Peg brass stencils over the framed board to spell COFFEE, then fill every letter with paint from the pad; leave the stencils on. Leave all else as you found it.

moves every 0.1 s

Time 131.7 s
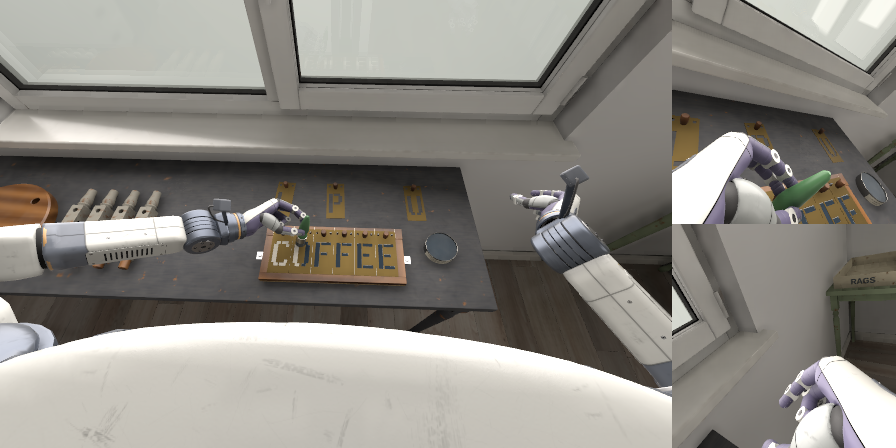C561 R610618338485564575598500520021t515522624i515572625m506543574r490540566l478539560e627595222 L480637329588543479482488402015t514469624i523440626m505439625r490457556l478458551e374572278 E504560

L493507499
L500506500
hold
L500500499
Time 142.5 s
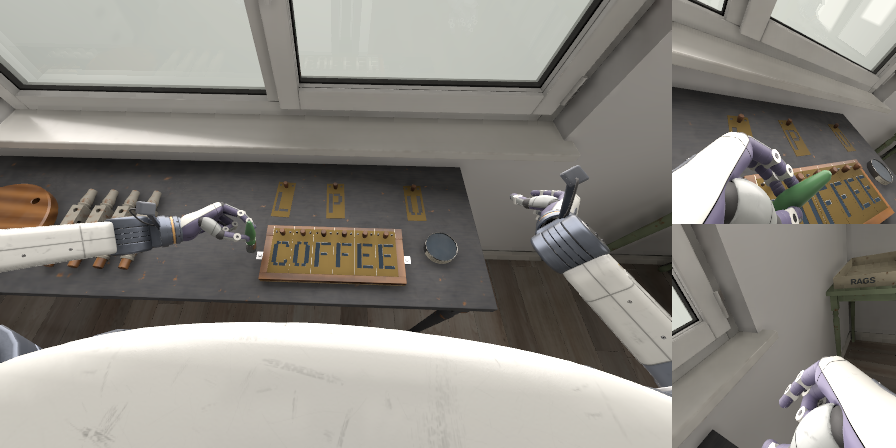C561 R610618338485564575598500520021t515522624i515572625m506543574r490540566l478539560e627595222 L450634323586546476480487403015t515469624i524440626m505439625r490457556l478458551e365554265 E504560

L497501502503511507500
L496501503504513509500
L495502503504515510500e503495510
L495503503505515510500e503496510
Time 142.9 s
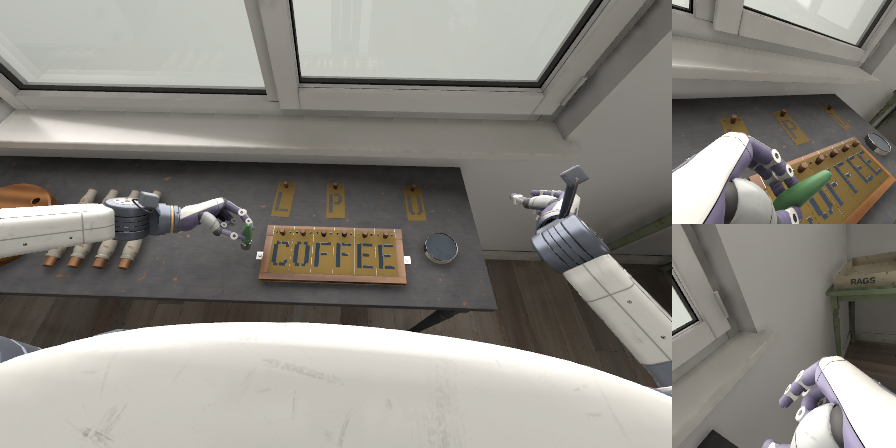C561 R610618338485564575598500520021t515522624i515572625m506543574r490540566l478539560e627595222 L447635324574557464464488407015t515469624i524440626m505439625r490457556l478458551e366552269 E504560

L496503502506515510500e504498511
L496502502506516509500e503497509
L496502502506516509500e504499510
L495502502507516509500e504495511
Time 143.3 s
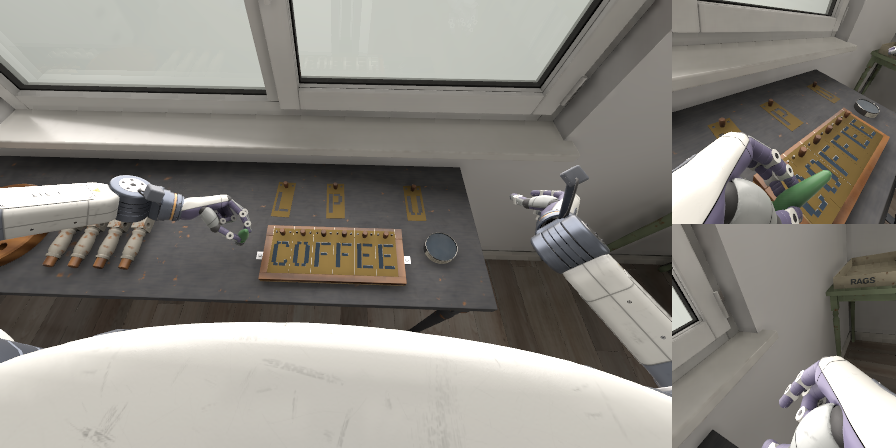C561 R610618338485564575598500520021t515522624i515572625m506543574r490540566l478539560e627595223 L445636324556569455445490417015t515469624i524440626m505439625r490457556l478458551e368552274 E504560

L495502502508516508500
L496502502508515508500
L496503501509515508500e503500506
L496502501509516507500e502502504
